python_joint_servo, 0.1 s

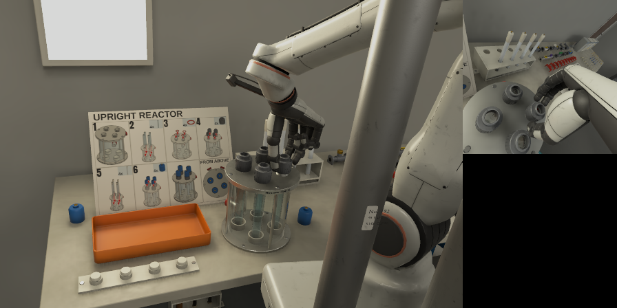R joints -33 -16 135 -63 74 83, 432 86 231, 0 0 -100, 64 -77 0, 50, tips 21 31 176, 33 102 178, 9 102 178, -14 58 93, -31 56 84. Torso joints 494. Base. Camera -405 374 642, 89 -16 -42, -15 -99 7
arm.servo_j([-0.573, -0.273, 2.348, -1.097, 1.297, 1.444])
arm.gripper.move(0.050)
arm.move_thumb(0.021, 0.031, 0.176)
arm.move_index(0.033, 0.102, 0.178)
arm.move_middle(0.009, 0.102, 0.178)
arm.move_ring(-0.014, 0.058, 0.093)
arm.move_little(-0.031, 0.056, 0.084)
torso.move(0.494)
base.move(0.000, 0.000, 0.000)

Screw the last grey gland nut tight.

arm.gripper.move(0.047)
arm.move_thumb(0.021, 0.033, 0.177)
arm.move_index(0.033, 0.100, 0.178)
arm.move_middle(0.009, 0.098, 0.178)
arm.move_little(-0.030, 0.056, 0.085)
